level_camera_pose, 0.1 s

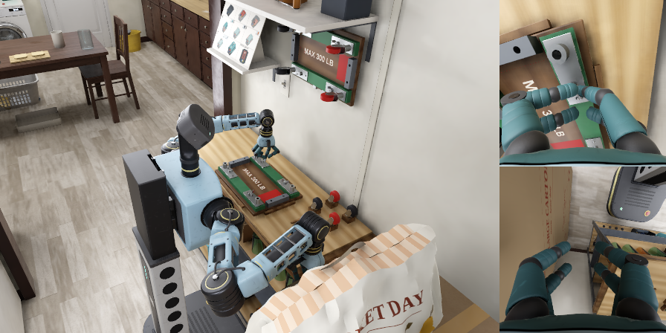R 184 967 798, 1 100 0, -63 0 77, 33, tips 19 -25 131, 19 25 131, -19 25 131, -19 -25 131. L 84 1052 1610, -1 100 1, 97 0 26, 0, tips 2 -2 132, 19 -13 106, -19 -13 105, -19 13 106. Base. Camera 1129, 0 57 82, 100 -1 0
R546742449501600500437500577033t500500500i500500500m500500500r500500500 L521763652499600501597500526000t500500500i500500500m500500500r500500500 B500500500

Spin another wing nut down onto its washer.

Rt500499500 L518763647500600501597500526000t498503500
